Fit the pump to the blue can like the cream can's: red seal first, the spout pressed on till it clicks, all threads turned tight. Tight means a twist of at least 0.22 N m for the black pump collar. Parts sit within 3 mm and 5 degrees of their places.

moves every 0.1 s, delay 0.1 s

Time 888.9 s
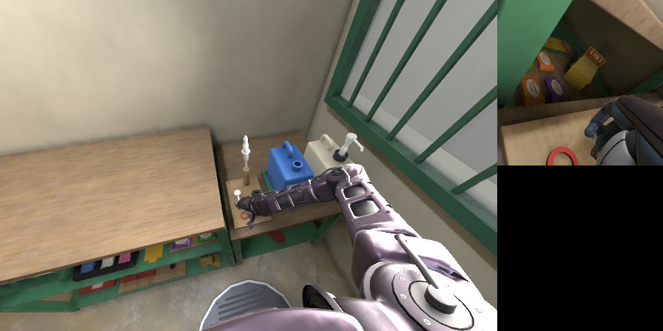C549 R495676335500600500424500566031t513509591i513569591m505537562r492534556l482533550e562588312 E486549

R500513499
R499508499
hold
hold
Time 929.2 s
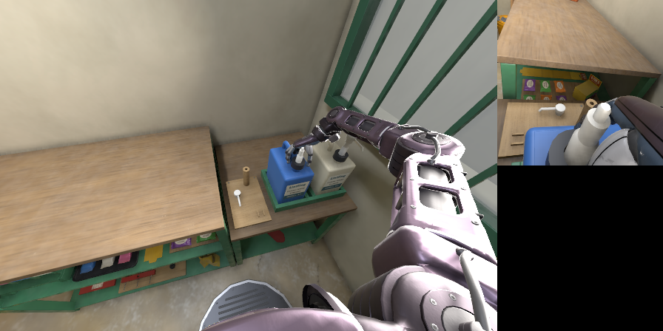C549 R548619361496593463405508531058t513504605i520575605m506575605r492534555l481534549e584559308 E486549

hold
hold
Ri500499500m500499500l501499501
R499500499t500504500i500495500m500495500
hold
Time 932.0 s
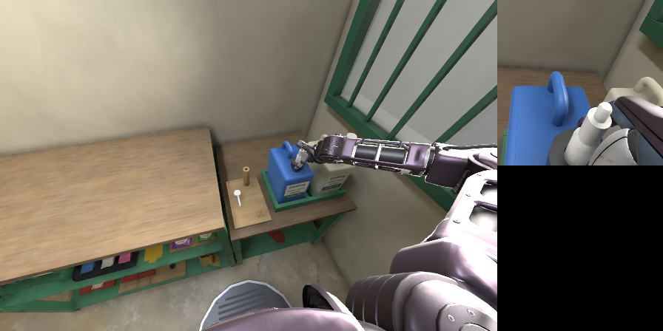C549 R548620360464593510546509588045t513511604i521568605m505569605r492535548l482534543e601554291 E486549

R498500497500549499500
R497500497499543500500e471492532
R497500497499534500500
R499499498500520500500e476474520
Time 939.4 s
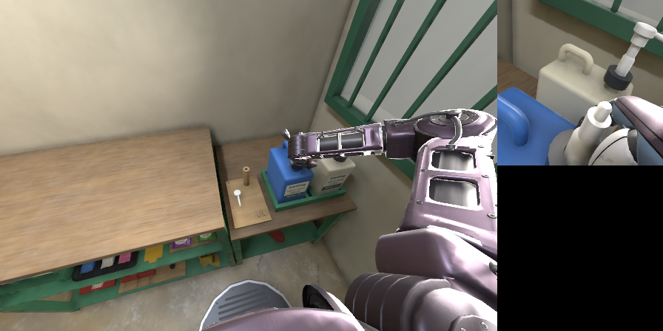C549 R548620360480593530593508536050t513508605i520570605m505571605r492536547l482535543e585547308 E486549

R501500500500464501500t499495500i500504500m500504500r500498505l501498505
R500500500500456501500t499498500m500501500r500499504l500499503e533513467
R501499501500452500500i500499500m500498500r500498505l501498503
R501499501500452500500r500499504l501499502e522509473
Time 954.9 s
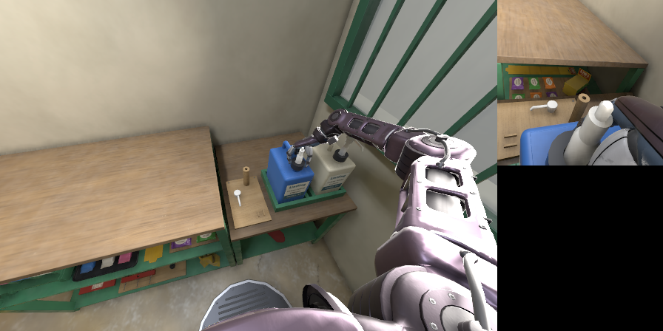C549 R548620361489593465415509551045t513511604i520567605m506568605r492534552l483533547e589559305 E486549

R502500497500546500500
R502500497500543499500r500500498l500501498
R501500497500539500500
R500500497500536500500
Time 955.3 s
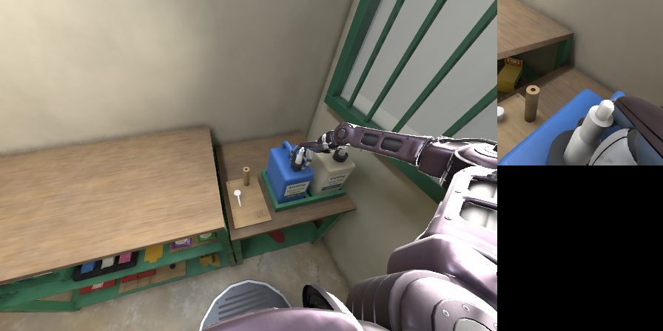C549 R548621361471593478461509592045t513511604i521567605m506568605r492533550l482533545e599554294 E486549

R500500496500535500500r500501498l500501499
R499500497499537500500
R499500497499540500500
R499500497500544499500
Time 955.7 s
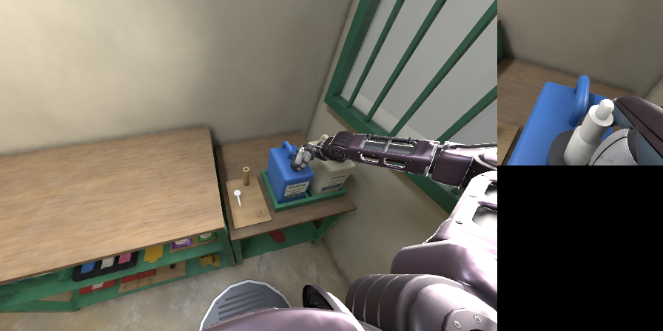C549 R548621361463593495510509599044t513511604i521567605m506569605r492534548l482534543e601553290 E486549

R499500497500547499500
R498499497500549500500
R498500497500549500500t503523496r500501499l500501500
R497500497499543500500e471493532
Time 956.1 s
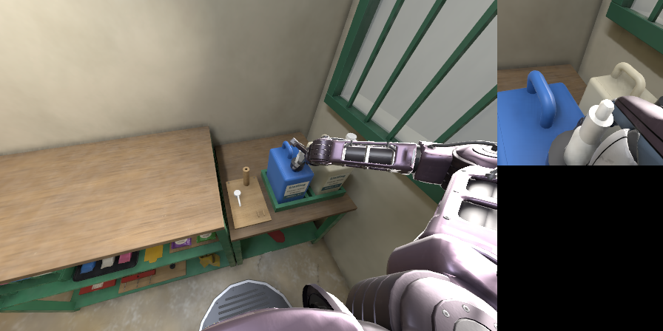C549 R548621361468593518567509573045t512511604i521567605m506569605r492534548l482534543e597555297 E486549

R497500498499534500500
R498499499500520499500e476475520
R499499499500509499500
hold
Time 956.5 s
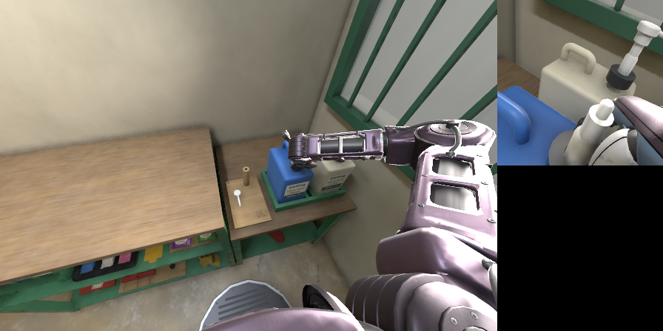C549 R548620361480593531594508534044t513511605i521567605m506568605r492535547l482535543e586550307 E486549

hold
Rt503519497i498490499m499489498r500501500
R499499499500499500500t501507500i499496500m500496500
Rt500499500i500501500m500501500r500499500
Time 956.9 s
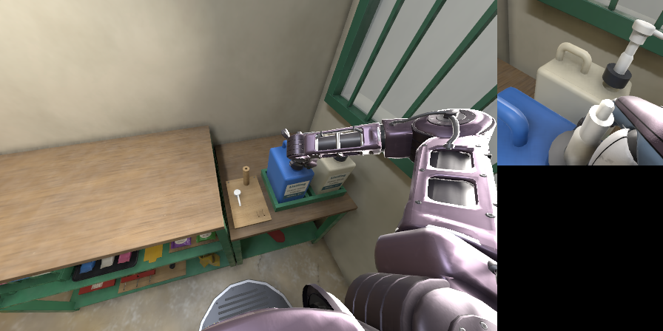C549 R548620361481593532594508532045t513511605i520567605m505568605r492535547l482535543e585547308 E486549

R499499499500496500500t500497500i501503500m501503500r500499500
R499499500500487500500t500496500i500505500m500505500
R500500500500476500500t500493500i500507500m500507500r500499502l500500502
R501500500500465501500t500495500i500504500m500505500r500499505l500498504
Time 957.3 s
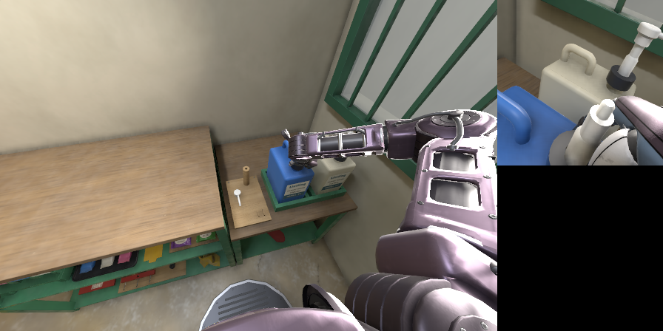C549 R548619361480593531593508536050t513508605i521570605m506571606r492535547l482535543e587548307 E486549

R501500500499456501500t500498500i500502500m500501500r500499504l501497504e533511467
R502499501500452500500l500498504
R502499501500451500500r500500502l500500502
R500499501500455500500l500500502
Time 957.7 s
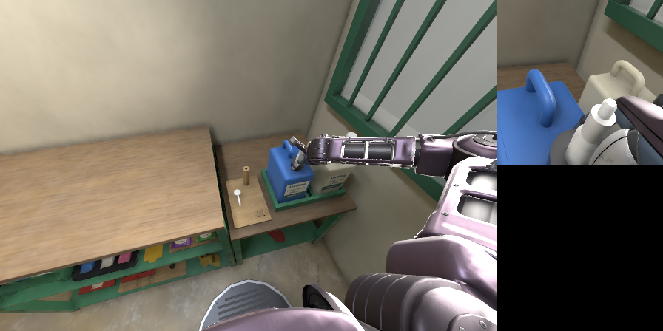C549 R548620361466593512555509583059t513503605i520575606m505575606r492534552l482533547e598551296 E486549

R499499502501460501500r500500502
R499499502501463501500
R500498502501465500500r500500502l500500501
R499499502501466500500
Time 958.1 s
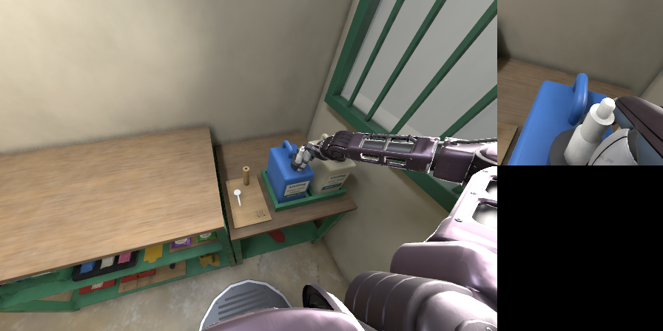C549 R548620360464593491500510600059t513504605i520575606m505575606r492534554l482533549e601550291 E486549

R498499501500465500500
R497500501500462500500
R496499500500458500500
R496499500501454501500
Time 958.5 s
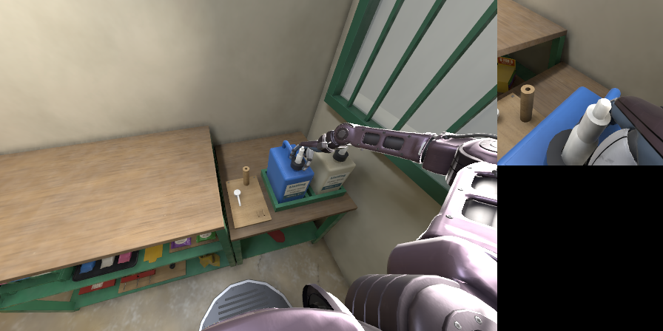C549 R548620361471593477459509591059t513504605i520575606m505575606r492534555l482533550e597553296 E486549

R496499500501453501500
R497499500500460501500
R497499499500469500500
R498499498500483500500
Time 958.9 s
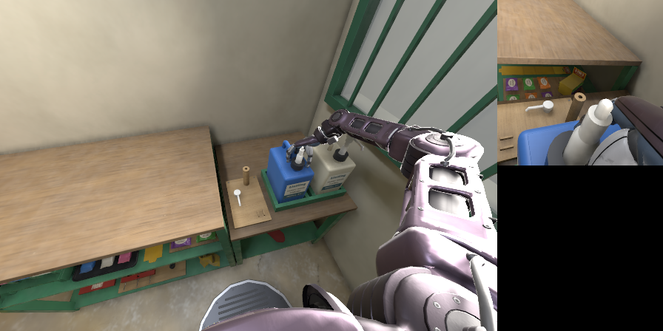C549 R548620361491593464411508544059t513504605i520575606m505575606r492534555l482533550e586558307 E486549

R500499498
R501499499500499499500
hold
Rm500499500
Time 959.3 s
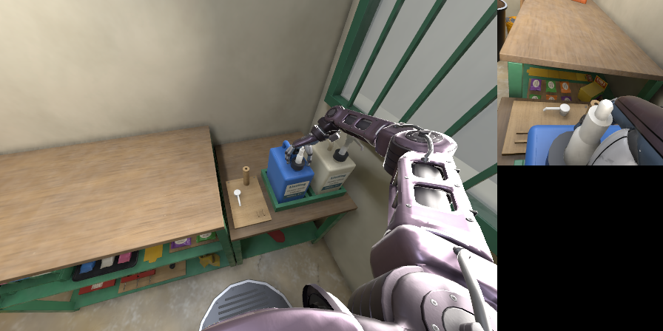C549 R548620361496593463405508530059t513504605i520575606m505575606r492534555l482533550e582559310 E486549

Rt500504500i499496500m500495500
hold
Ri500496500m500495500
Rt500503500i500496500m500495500
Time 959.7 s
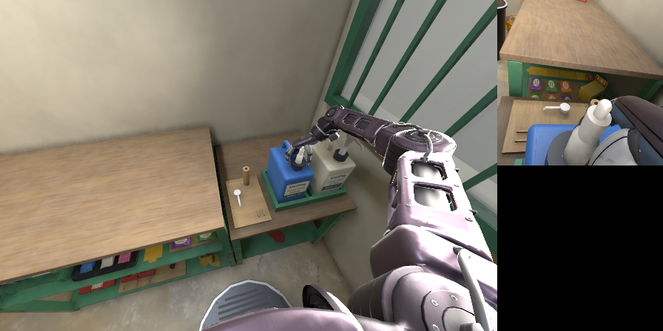C549 R548620361497593463405509530055t513505605i520573606m505572606r492534555l482533550e582559310 E486549

Rt500503500i500496500m500499500
Rt500503500i500496500
Rt500499500i500500499m500498499
Rt500511499i500495499m500492498r500500499l501500499
Rt501523496i499489499m500487497r500500498l501500498
Rt502530493i499485498m499484496r500500497
R500499498500506500500l501500498
R500499498500516500500t502530492i499483497m499482495r500500498l500500498
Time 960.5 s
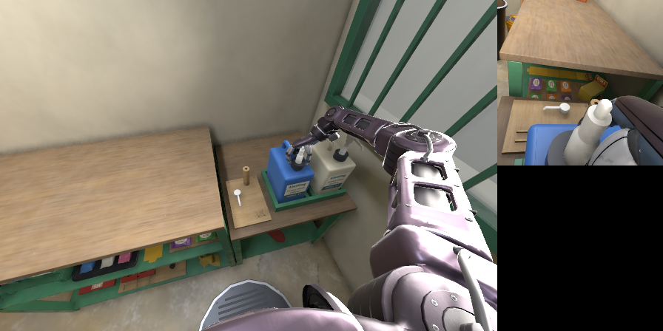C549 R548620361497593463405509530045t513511605i520568605m505569605r492534553l483533548e582559310 E486549

R501499498500528500500r500500498l500500498
R502499498500538500500r500500498l500500498
R502499498500543499500
R502500498500544499500t503530492r499500498l500501498
